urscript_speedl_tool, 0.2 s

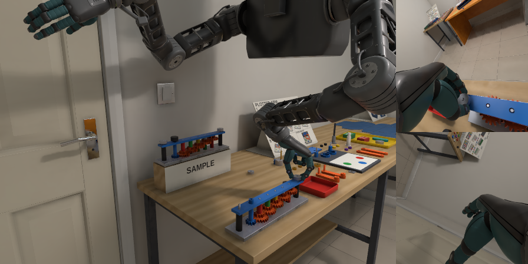R -322 -84 663, -87 44 21, -16 15 -97, 96, tips 15 -12 123, 21 106 124, 4 106 125, -13 107 122. L 323 360 860, -1 100 1, -98 -1 18, 19, tips 14 -30 123, 23 -64 125, 6 -64 124, -10 -41 63. Base. Camera 451, 0 23 97, 100 2 0

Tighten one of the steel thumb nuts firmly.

speedl(in_tool([0.000, 0.000, 0.000, 0.00, 0.00, 0.00]), a=5) # right
rq_move(0) # right
set_thumb([0.000, 0.000, 0.000]) # right
set_index([0.000, 0.000, 0.000]) # right
set_middle([0.000, 0.000, 0.000]) # right
set_ring([0.000, 0.000, 0.000]) # right
speedl(in_tool([-0.002, -0.003, -0.003, 0.00, 0.00, 0.00]), a=5) # left
rq_move(244) # left
set_thumb([0.002, -0.006, -0.003]) # left
set_index([-0.001, 0.013, -0.002]) # left
set_middle([0.002, 0.014, 0.000]) # left
set_ring([0.000, 0.000, -0.005]) # left
set_base([0.000, 0.000, 0.00])
